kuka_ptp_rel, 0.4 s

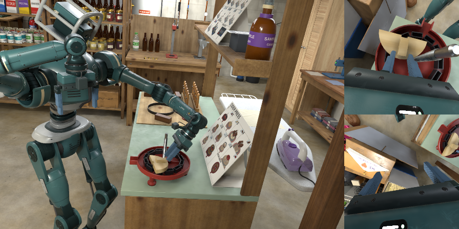R joints 132 54 -100 108 -58 106 -109, 372 -238 409, 0 0 -100, 26 97 0, 110. L joints 72 19 -72 45 -74 94 -109, 542 102 120, -36 -49 -80, -73 68 -8, 32. Torso joints 441. Base. Camera 1084 -808 798, -47 78 -41, 83 55 9

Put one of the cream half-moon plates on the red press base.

L: PTP_REL {A1 -1.54, A2 0.40, A3 -0.24, A4 2.23, A5 -0.34, A6 -2.04, A7 1.40}
L: GRIP(0.0)
